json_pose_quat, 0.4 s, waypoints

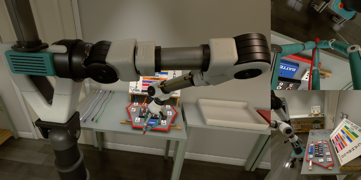R 255 -341 949, 4 28 -96, -1 96 28, 3, tips 0 -7 200, 7 3 200, -7 4 201. Base. Camera -415 -365 1549, 88 12 -46, 14 -99 2
{"arm": {"position": [0.255, -0.341, 0.949], "rotation": [0.019, -0.004, 0.990, 0.140], "gripper": 0.003, "thumb": [0.000, -0.007, 0.200], "index": [0.007, 0.003, 0.200], "middle": [-0.007, 0.004, 0.201]}, "base": [0.000, 0.000, 0.000]}

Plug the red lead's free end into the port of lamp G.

{"arm": {"position": [0.325, -0.305, 0.994], "rotation": [-0.003, 0.246, 0.965, 0.096], "gripper": 0.000, "thumb": [0.000, -0.001, 0.198], "index": [0.003, 0.000, 0.198], "middle": [-0.002, -0.002, 0.198]}}
